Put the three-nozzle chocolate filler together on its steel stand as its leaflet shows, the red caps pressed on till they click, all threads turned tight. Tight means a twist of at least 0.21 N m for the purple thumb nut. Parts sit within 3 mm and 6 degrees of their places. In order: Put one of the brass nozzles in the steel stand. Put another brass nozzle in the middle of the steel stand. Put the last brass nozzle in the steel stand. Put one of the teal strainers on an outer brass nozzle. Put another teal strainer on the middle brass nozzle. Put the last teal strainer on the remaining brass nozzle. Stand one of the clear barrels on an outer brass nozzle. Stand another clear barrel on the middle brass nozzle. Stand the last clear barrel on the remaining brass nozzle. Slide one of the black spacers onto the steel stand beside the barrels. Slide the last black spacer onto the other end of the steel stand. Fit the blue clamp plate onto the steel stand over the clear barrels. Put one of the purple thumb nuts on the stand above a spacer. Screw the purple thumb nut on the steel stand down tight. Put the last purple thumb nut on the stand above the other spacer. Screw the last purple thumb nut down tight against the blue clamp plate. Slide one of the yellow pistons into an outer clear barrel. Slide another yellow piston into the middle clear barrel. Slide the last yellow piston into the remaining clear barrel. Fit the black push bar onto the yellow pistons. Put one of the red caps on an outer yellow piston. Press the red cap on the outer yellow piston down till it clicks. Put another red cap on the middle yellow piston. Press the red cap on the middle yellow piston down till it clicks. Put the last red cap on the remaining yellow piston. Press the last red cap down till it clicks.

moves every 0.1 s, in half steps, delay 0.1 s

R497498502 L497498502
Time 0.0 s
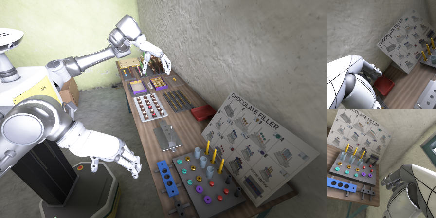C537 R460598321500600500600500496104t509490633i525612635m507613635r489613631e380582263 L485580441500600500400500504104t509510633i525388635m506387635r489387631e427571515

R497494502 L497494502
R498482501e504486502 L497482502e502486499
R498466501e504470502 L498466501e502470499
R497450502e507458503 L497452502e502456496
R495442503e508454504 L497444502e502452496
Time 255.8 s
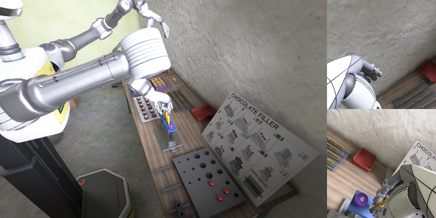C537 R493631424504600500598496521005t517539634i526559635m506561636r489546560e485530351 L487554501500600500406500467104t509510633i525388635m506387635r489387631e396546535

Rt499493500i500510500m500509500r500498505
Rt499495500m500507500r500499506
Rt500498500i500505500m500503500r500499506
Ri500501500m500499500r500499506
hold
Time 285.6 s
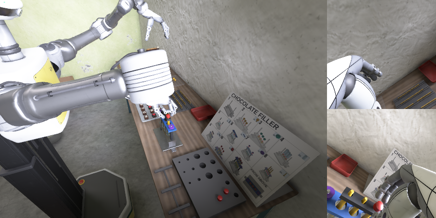C537 R497623408526597500594475521026t515530634i526572636m507572635r489543571e487535333 L487554500500600500406500467104t509510633i525388635m506387635r489387631e396546535

Rt501505500i500494500m500495500
Rt501504500i500494500m500495500
Rt501504500i500494500m500495500
Rt500501500i500497500m500499500
Rt501507497i499497498m500498498r500500499
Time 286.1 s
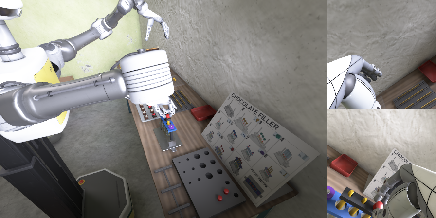C537 R497623408526597500594475521012t516536635i526563636m507565636r489543571e487535333 L487554500500600500406500467104t509510633i525388635m506387635r489387631e396546535

Rt501514495i498494497m499495497r500500497
Rt502519493i498492496m499492496
R502498496500500507500t501517495r500500497
R505498497500500522500t501516495r500500497
R508496497500500532500t501515495r500500497
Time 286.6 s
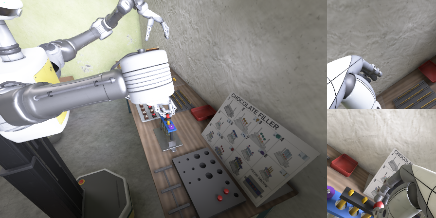C537 R497623408525597500594475521009t517538634i525562635m506564635r489543569e487535332 L487554500500600500406500467104t509510633i525388635m506387635r489387631e396546535

R511496498499500537500t501515494r500500497
R509496499499500530500t501515495r500501497
R504496499501500516500t501515495r500501497
Rt501515495r500501497
Rt501515495
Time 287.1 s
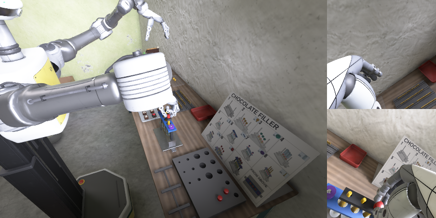C537 R499623408500600500598500521009t517538634i526562635m506564635r489544564e486534325 L487554500500600500406500467104t509510633i525388635m506387635r489387631e396546535

Rt500515495r500501498
Rt500515495
R498500497t500515495r500501499
R499500496t500515495r500501499
R499500496t500515495
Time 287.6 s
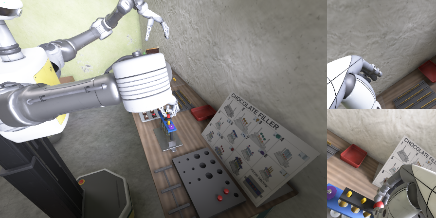C537 R499623408500600500598500521009t516538634i526562635m506564635r489546561e485534325 L487554500500600500406500467104t509510633i525388635m506387635r489387631e396546535

Rt500515495
Rt500515495
Rt500515495
Rt500515495
R497498499t500515495
R497498502t500512496i499494498m500495498
Rt500504499i500498499m500498499
Rt500499500i500501500m500501500
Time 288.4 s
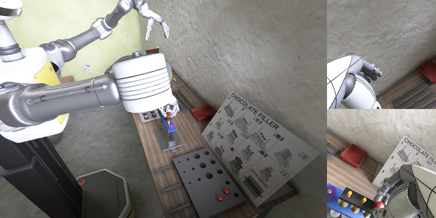C537 R499623408500600500598500521009t516538634i526562635m506564635r489546560e486534325 L487554500500600500406500467104t509510633i525388635m506387635r489387631e396546535

hold
Rt500499500i500501500m500501500
Ri500501500m500501500
Rt500498500i500503500m500503500
Rt500497500i500504500m500504500
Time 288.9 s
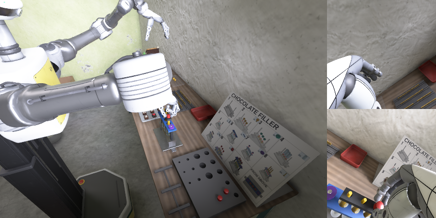C537 R499623409500600500598500521014t516536634i526564635m506566635r489546560e486534325 L487554500500600500406500467104t509510633i525388635m506387635r489387631e396546535

Ri500502500
Ri500503500m500501500r500498505
Rt500499500
R498494497t500499500r500499507
R498488497r500499506
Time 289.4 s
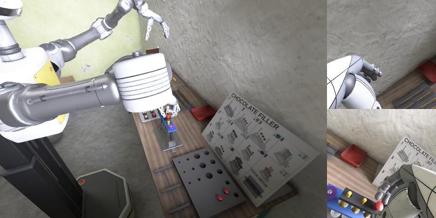C537 R499623409500600500598500521020t516533634i526569635m506569635r489544564e486534325 L487554500500600500406500467104t509510633i525388635m506387635r489387631e396546535

R498482497r500499506
R498482497
R499484498
R499488498
hold
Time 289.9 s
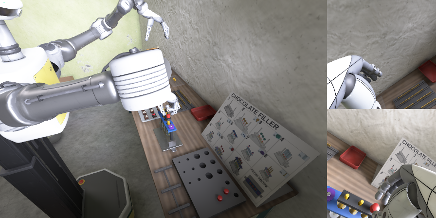C537 R499619408500600500598500521021t516532634i526569635m506569635r489543571e485532324 L487554500500600500406500467104t509510633i525388635m506387635r489387631e396546535

hold
Rt500501500i500499500
Rt501504500i500496500m500496500
hold
Rt501504500i500496500
Rt500503500i500496500m501496500
Rt500503500i500496500
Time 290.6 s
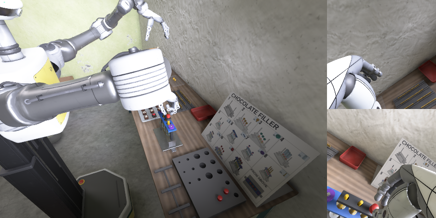C537 R499619408500600500598500521014t516536634i526566635m506566635r489543571e485532323 L487554500500600500406500467104t509510633i525388635m506387635r489387631e396546535

Rt500503500i500496500m500496500
Rt500501500i499499500m499500500
Rt500506498i499497499m499497499r500500499
Rt500501500i500499500m500499500r500500501
Rt500503500i500498500r500500499
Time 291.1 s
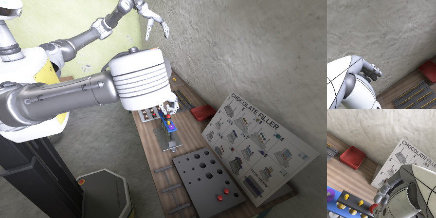C537 R499619408500600500598500521005t517540634i525561635m506562635r489543571e485532323 L487554500500600500406500467104t509510633i525388635m506387635r489387631e396546535

Rt500507498i499496499m500497499r500500498
Rt500498501i500501501m500500501r499500500
Rt499497501i500502501r500500501
hold
hold
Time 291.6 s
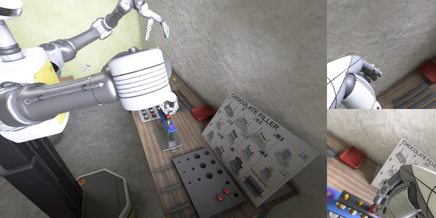C537 R499619408500600500598500521002t517542634i525560636m506560635r489543571e485532324 L487554500500600500406500467104t509510633i525388635m506387635r489387631e396546535

R497504499
R496510501
R496512498
R498510497
R498510497
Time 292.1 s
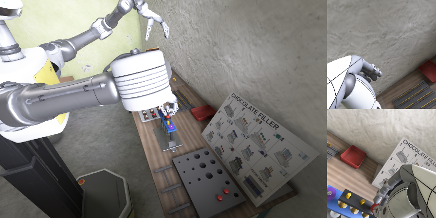C537 R498620408500600500598500521004t517540634i525561636m507561636r489543571e485533324 L487554500500600500406500467104t509510633i525388635m506387635r489387631e396546535

R498512497
Ri501500499
hold
hold
Rm501499499
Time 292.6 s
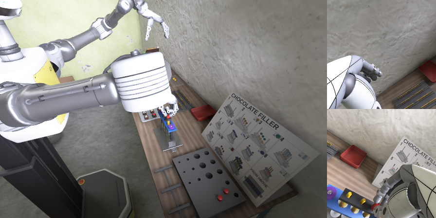C537 R498621408500600500598500521004t517540634i526561635m507561636r489543571e485534324 L486554500500600500406500467104t509510633i525388635m506387635r489387631e396546535

hold
R498506497
hold
R501506497i499500501
hold
